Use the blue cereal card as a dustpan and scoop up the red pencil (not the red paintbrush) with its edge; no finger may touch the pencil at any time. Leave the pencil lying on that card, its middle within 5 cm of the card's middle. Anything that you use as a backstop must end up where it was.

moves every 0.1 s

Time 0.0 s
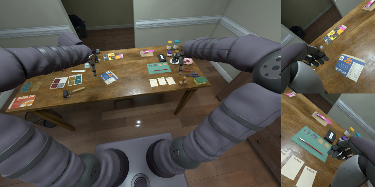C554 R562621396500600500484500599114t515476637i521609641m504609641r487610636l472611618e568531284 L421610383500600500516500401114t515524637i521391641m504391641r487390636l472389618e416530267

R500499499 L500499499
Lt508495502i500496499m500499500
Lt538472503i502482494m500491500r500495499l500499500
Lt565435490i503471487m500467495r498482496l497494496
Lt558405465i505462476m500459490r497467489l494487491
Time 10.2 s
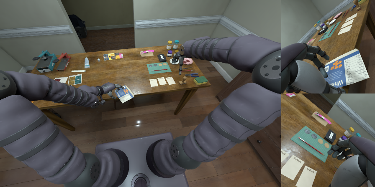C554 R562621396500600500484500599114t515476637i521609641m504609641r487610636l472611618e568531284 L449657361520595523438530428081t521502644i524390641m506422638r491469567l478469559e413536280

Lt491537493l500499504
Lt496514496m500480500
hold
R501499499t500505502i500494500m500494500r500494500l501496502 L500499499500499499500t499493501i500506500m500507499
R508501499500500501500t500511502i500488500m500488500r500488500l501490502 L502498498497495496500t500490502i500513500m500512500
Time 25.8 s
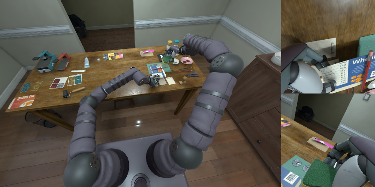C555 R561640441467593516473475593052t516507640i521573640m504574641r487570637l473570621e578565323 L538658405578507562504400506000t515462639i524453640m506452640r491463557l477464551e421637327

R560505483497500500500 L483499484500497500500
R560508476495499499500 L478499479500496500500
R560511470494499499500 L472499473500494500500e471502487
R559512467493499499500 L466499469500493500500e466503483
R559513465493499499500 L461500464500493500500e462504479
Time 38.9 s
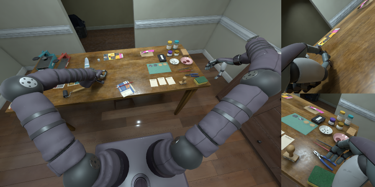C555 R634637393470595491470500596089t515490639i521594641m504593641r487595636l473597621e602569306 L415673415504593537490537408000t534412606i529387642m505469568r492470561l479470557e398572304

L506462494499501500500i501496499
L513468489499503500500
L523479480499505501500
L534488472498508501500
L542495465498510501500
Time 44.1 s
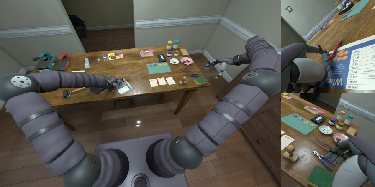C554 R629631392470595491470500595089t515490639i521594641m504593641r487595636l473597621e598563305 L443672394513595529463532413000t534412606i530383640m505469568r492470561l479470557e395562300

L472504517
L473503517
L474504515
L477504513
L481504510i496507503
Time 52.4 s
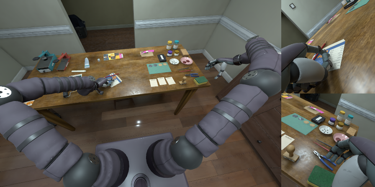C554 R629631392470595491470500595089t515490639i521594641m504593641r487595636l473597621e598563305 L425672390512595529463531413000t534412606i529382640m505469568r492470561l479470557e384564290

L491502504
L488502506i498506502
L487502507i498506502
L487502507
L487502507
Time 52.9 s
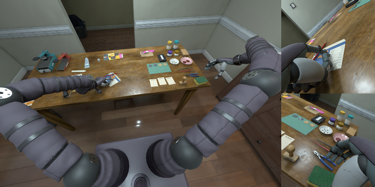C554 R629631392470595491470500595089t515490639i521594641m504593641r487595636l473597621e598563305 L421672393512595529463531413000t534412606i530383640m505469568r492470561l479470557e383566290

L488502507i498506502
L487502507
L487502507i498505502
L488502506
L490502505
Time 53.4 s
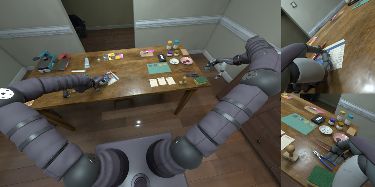C554 R629631392470595491470500595089t515490639i521594641m504593641r487595636l473597621e598563305 L416672396512595529463531413000t534412606i530383640m505469568r492470561l479470557e382568291

L493502503i498505501
hold
hold
Li498506502
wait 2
L498501498
L498499498
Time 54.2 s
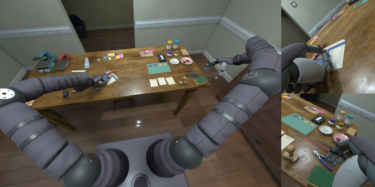C554 R629631392470595491470500595089t515490639i521594641m504593641r487595636l473597621e598563305 L415672397512595529463531413000t534412606i529384640m505469568r492470561l479470557e382569291

L498493498i498506503
L499486499
L499476499i499503502
L499467499i500498499
L494462498i502495498
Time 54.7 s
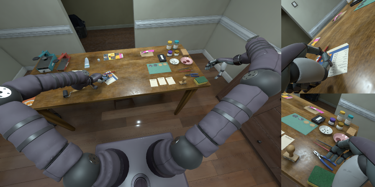C554 R630631391470595491470500595089t515490639i521594641m504593641r487595636l473597621e598563305 L415665397512595528463530412000t534412606i528388642m505469568r492470561l479470557e384563289

L487461496i502495498
L476462494
L468464493
L464467492
L465471493
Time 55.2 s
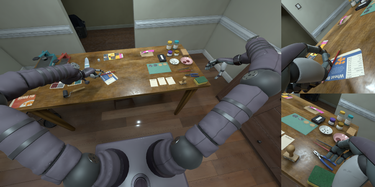C554 R630631391470595491470500595089t515490639i521594641m504593641r487595636l473597621e598563305 L405650395512595528463530412000t534412606i530383641m505469568r492470561l479470557e385556281

L470476493
L477482495
L486488496
L493494498
hold
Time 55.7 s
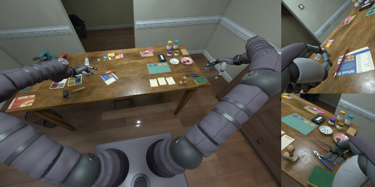C554 R630631392470595491470500595089t515490639i521594641m504593641r487595636l473597621e598563305 L397643394512595528463530412000t534412606i530383641m505469568r492470561l479470557e383555276

hold
hold
R500505502t500499500i500501500m500502500r500501500l500502500
R501513506
R502523511
R503529514
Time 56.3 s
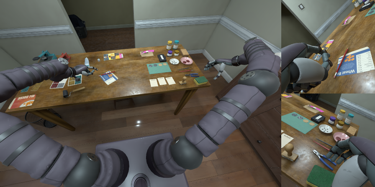C554 R630635393470595491470500595091t515489639i521595641m504595641r487595636l473599621e599566307 L397643394512595528463530412000t534412606i530383641m505469568r492470561l479470557e383555276

R502535516500501500500
R501538517t500501500i500499500m500499500r500499500l500498500
R498538515
R494535512t500506500i500495500m500495500r500495500l500496500
R491531507t500507500i500495500r500495500l500496500
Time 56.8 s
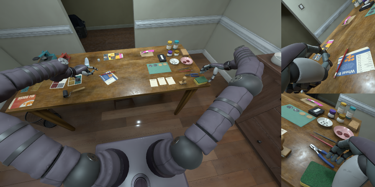C554 R630650400470595491471500596087t515491639i521593641m504593641r487593636l473596621e601577314 L397643394512595528463530412000t534412606i530383641m505469568r492470561l479470557e383555276

R490528503t500506500i500495500m500495500r500495500
R491524500t500504500i500495500m500495500r500495500l500497499
R493520499t500503501i500498500m500499500l500496499
R495512499t500509501i500495500m500498500
Rt500503500i500498500
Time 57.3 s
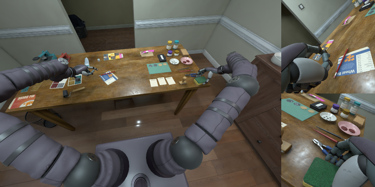C554 R627661401470595491471500596071t515501640i521586641m504587641r487586636l473589620e601579315 L397643394512595528463530412000t534412606i530383641m505469568r492470561l479470557e383555276

Rt500506500i500496500m500497499
Rt500501500i500495500m500495500r500495500l500494500
Rt500501500m500495500
Rm500495500r500495500l500495500
Rt500502500i500498500m500499500r500494500l500495500
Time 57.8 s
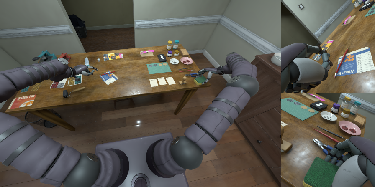C554 R626661401470595491471500596062t515504640i521580641m504581641r487581636l473583620e601579315 L397643394512595528463530412000t534412606i530383641m505469568r492470561l479470557e383555276

Rt501510499i500493499m500498499l500495500
Rt501518498i499489498m500496499r500496500
Rm500495499r500496500l500497500
Rt500509500r500495500l500497500
Rt499503500i500497500m500498500r500495500l500496500
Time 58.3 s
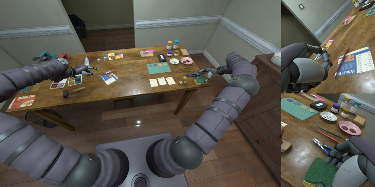C554 R627661401470595491471500596046t516514639i520573639m504577640r487576636l473577620e601579315 L397643394512595528463530412000t534412606i530383641m505469568r492470561l479470557e383555276

Rt499500500r501495500
Rt499500500i500498501l499497500
Rt500501500m500498501r500496499
Rt500502500r500496499l500498500
Rr500496499l500498500
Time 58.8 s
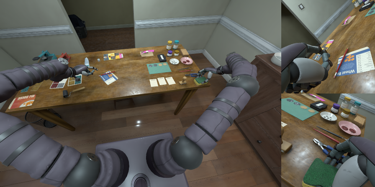C554 R627661401470595491471500596050t516509640i521573641m504575641r487572636l472572620e601579315 L397643394512595528463530412000t534412606i530383641m505469568r492470561l479470557e383555276

Rr500496500
R500495499t499502500
R499486501l500499500
R498475504
R497466507
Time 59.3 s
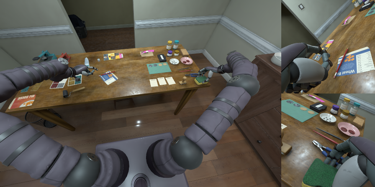C554 R626657402470595491471500596051t516507640i520573641m504574641r487570637l472571620e600578315 L397643394512595528463530412000t534412606i530383641m505469568r492470561l479470557e383555276

R492464509
R485467512501499500500
R472473519
R456480526502498501500
R441485534503497501500
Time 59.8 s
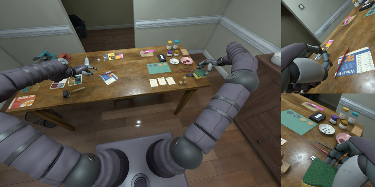C554 R618645409470595492470499595051t516507640i520573641m504574641r487570637l472571620e596573316 L396643394512595528463530412000t534412606i530383641m505469568r492470561l479470557e383555276

R431486538504496501500
R426487539504496501500
R423488538504497501500
R421490534504497501500
R419491530505497502500
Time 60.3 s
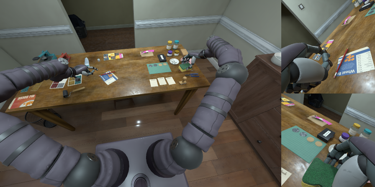C555 R592646426469595495465494594051t516507640i520573641m504574641r487570637l472571620e589574324 L401648396512595528463530412000t534412606i530383641m505469568r492470561l479470557e387560278

R418493524505496502500
R416496518504497502500
R415498512504497501500
R413500506504497501500
R412500503504497501500
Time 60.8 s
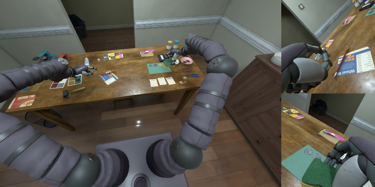C555 R557645435467594499461488591051t516507640i520573641m504574641r487570637l472571620e578568327 L401648396512595528463530412000t534412606i530383641m505469568r492470561l479470557e387560278

R411501500504497501500
R411502500504497501500
R411503499504497501500
R412503499504497501500
R412502499504496502500
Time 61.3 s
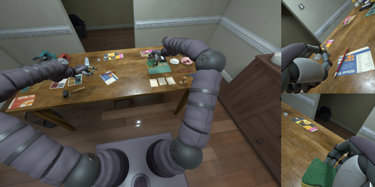C555 R520646436466594502457482589051t516507640i520573641m504574641r487570637l472571620e564564329 L401648396512595528463530412000t534412606i530383641m505469568r492470561l479470557e387560278

R412502499504496502500
R411502500504497501500
R411502500504497501500 L503502499500501500500
R411502500504497501500 L507508499501503500500
R412502499504497501500 L513517499501505500500
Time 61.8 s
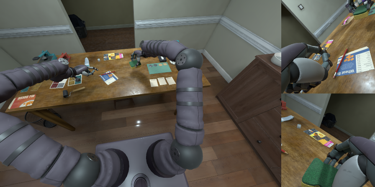C555 R483647437464593505453477585051t516507640i520573641m504574641r487570637l472571620e545566334 L402649396512595528462530413000t534412606i530383641m505469568r492470561l479470557e387561278

R412502499504497502500 L519525499501508499500
R412502499504497502500 L524532500502511499500
R414502500504497501500 L528537500502513499500
R419502499504497501500 L528539500502512499500
R429503499504497501500 L523537499502510499500
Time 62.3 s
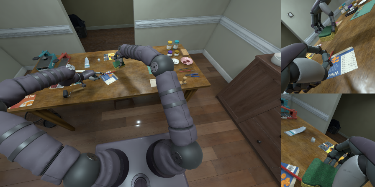C555 R446649437462592508450472582051t516507640i520573641m504574641r487570637l472571620e521575335 L412663396517595527449533420000t534412606i530383641m505469568r492470561l479470557e381572283

R441505500 L516534499501507499500
R452508500 L510529499
R460511501502500501500 L505524499
R465514501 L502518499
R468515501 L501513499
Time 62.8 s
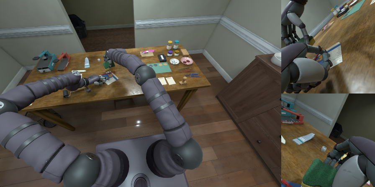C555 R425653438462592510448470580051t516507640i520573641m504574641r487570637l472571620e504589335 L416675395520594527445534424000t534412606i530383641m505469568r492470561l479470557e377582286

R472514501 L501510500
R479511501 L501507500
R488506500
L501502499
hold
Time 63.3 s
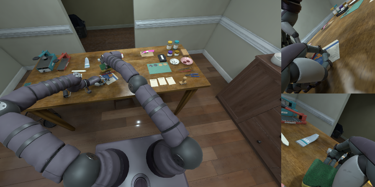C555 R416657439461592510448469580051t516507640i520573641m504574641r487570637l472571620e497601334 L416678396520594528445534424000t534412606i530381640m505469568r492470561l479470557e376585287

hold
hold
Li499502501
Li499503501
R504498499
hold
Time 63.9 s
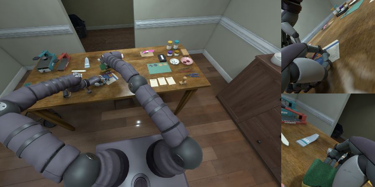C555 R417657439461592510449469580051t516507640i520573641m504574641r487570637l472571620e497601334 L416678396521594528445535424000t534412606i530381640m505469568r492470561l479470557e376585287

hold
Li500504501
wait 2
R502506497
R502512497 Li499504502
R503514497
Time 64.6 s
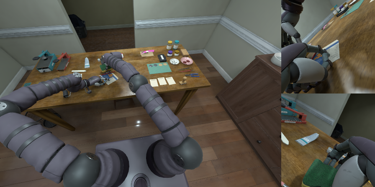C555 R417659439461592511449469580051t516507640i520573641m504574641r487570637l472571620e498600334 L416678396521594528445535424000t534412606i530382640m505469568r492470561l479470557e376585287

R502512497
R502508496
R503505495 Li499505502
R504502493
R505500491
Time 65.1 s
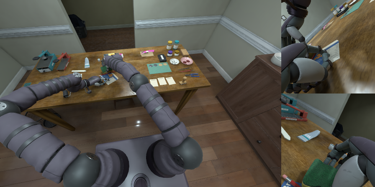C555 R418663437461592511449469580051t516507640i520573641m504574641r487570637l472571620e499599335 L416678396521594528445535424000t534412606i529382640m505469568r492470561l479470557e376585287

R506498489
R507498487
R507498486
R508499485
R508499486
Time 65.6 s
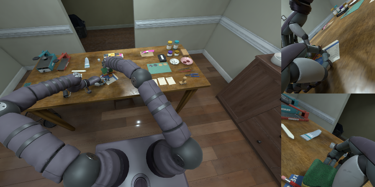C555 R420663433461592511449469580051t516507640i520573641m504574641r487570637l472571620e502590334 L416678396521594528445535424000t534412606i529382640m505469568r492470561l479470557e376585287

R507499488
R505499491
hold
R501497499 Li500505501
R499495503
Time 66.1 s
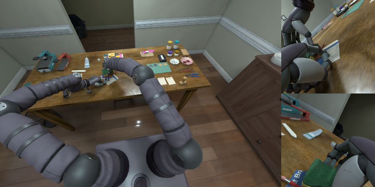C555 R422663430461592511449469580051t516507640i520573641m504574641r487570637l472571620e503585333 L416678396521594528445535424000t534412606i529382640m505469568r492470561l479470557e376585287

R497489507
R497482508
R497474507 Li499506502
R499470504
R499476502
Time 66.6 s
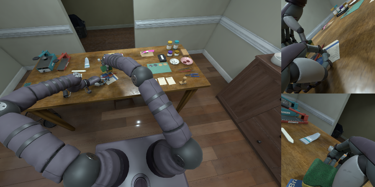C555 R420656432461592510449469580051t516507640i520573641m504574641r487570637l472571620e502586332 L416678396521594528445535424000t534412606i530383640m505469568r492470561l479470557e376585287

Li499506503
R501494500
hold
hold
hold
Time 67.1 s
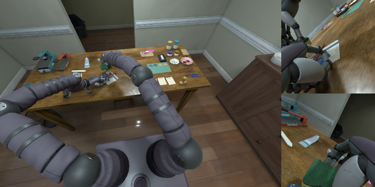C555 R420652433461592510449469580051t516507640i520573641m504574641r487570637l472571620e502585332 L416678396521594528445535424000t534412606i529383641m505469568r492470561l479470557e376585287

R510497500 L500501498
R520495501 L500500498
R534491503 L500498498i500505501
R546487504 L500496498
R559486504499500500500 L500491497
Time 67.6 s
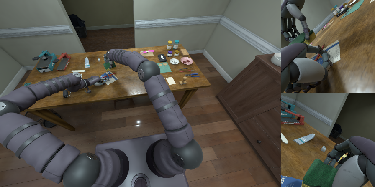C555 R431649434461592511449469580051t516507640i520573641m504574641r487570637l472571620e509579333 L416677396520594528445534424000t534412606i530385641m505469568r492470561l479470557e376584286

R569487503498501500500 L500484496
R578491501497502499500 L499475494i500501500
R584493500496503499500e555476500 L497467493i500496499
R588496500496503499500 L491465491i500495499
R588496500496503499500 L486464490e505478484
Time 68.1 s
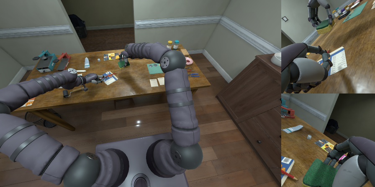C555 R464646435462592508452473583051t516507640i520573641m504574641r487570637l472571620e532568334 L413666393520594527445534424000t534412606i529383640m505469568r492470561l479470557e378577282

R589497500496503498500 L477464489
R588497500496503498500 L469463487
R589497500496503499500 L466465487
R589497500496503499500 L467468488
R589497500496503499500 L473474490
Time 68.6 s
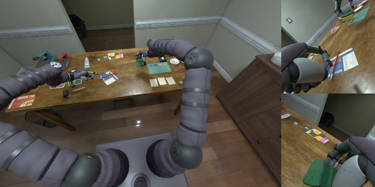C555 R501645435465593505455478587051t516507640i520573641m504574641r487570637l472571620e555563331 L401652389520594527445534424000t534412606i529382640m505469568r492470561l479470557e378570274

R588497500496503499500 L479480493
R588497500496503499500 L488487495
R588498500496504499500
R589498500496504499500
R588498500496503499500 L500499499
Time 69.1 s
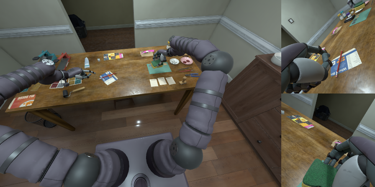C555 R538645435466594502459484590051t516507640i520573641m504574641r487570637l472571620e571564327 L396648387520594527445534424000t534412606i529382640m505469568r492470561l479470557e378568271

R588497499496503499500
R587498497496503498500
R586500494496504498500
R585501490496504499500
R582503484496504499500
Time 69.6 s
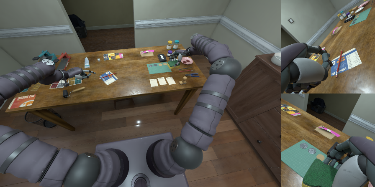C555 R574645433468595498464490593051t516507640i520573641m504574641r487570637l472571620e583570326 L396648387520594527445534424000t534412606i529382640m505469568r492470561l479470557e378568271

R579504480497503499500
R574506474497503499500
R572507470496503499500
R570508466496503499500
R569510463496503498500
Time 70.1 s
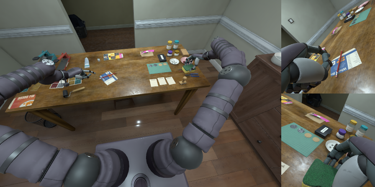C554 R601643419469595494467495594051t516507640i520573641m504574641r487570637l472571620e589570320 L392642385520594527445534423000t534412606i529382640m505469568r492470561l479470557e374563269

R566510462496503498500
R562510464497503499500
R551511469497503499500
R539513475
R526516482
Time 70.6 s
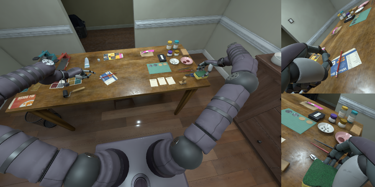C554 R623648406470595492471499596051t516507640i520573641m504574641r487570637l472571620e597575316 L392642385520594527445534423000t534412606i529382640m505469568r492470561l479470557e374563269

R516518487
R509521490
R504524492
R501525493
R501523494i501499500
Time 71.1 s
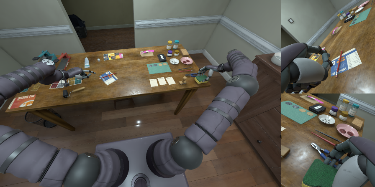C554 R627658403470595491471500596051t516507640i521573641m504574641r487570637l472571620e601579315 L392642385520594527445534423000t534412606i529382640m505469568r492470561l479470557e374563269

R500516495t499498500i501504500m500504500r500504500l500506501
Rt499489500i500514500m500513500r501514500l500514501
Rt499484500i500519500m500518500r501517500l500523501
Rt500486499r501515500l500519499
Rt500493499r500511499
